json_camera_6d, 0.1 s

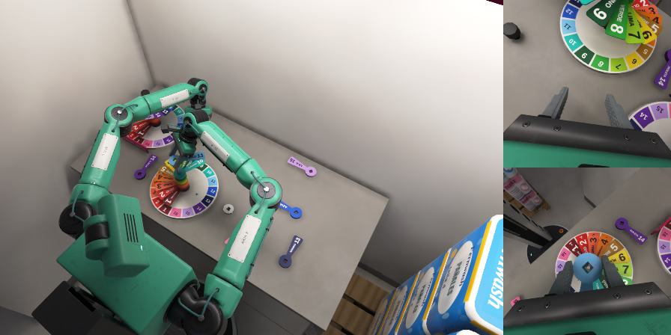R -297 -32 1375, -49 64 59, -41 -77 49, 48. L -237 -155 1608, -3 91 41, -100 -4 3, 64. Base. Camera 1371, -1 -54 -84
{"right": {"position": [-0.297, -0.032, 1.375], "rotation": [-0.766, 0.001, -0.643, -0.412, -0.768, 0.490], "gripper": 0.048}, "left": {"position": [-0.237, -0.155, 1.608], "rotation": [-0.045, 0.411, -0.910, -0.999, -0.044, 0.029], "gripper": 0.064}, "base": [0.000, 0.000, 0.000]}

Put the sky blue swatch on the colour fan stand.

{"right": {"position": [-0.297, -0.029, 1.378], "rotation": [-0.768, -0.002, -0.641, -0.409, -0.769, 0.491], "gripper": 0.042}, "left": {"position": [-0.237, -0.155, 1.608], "rotation": [-0.045, 0.411, -0.911, -0.999, -0.045, 0.029], "gripper": 0.064}, "base": [0.000, 0.000, 0.000]}
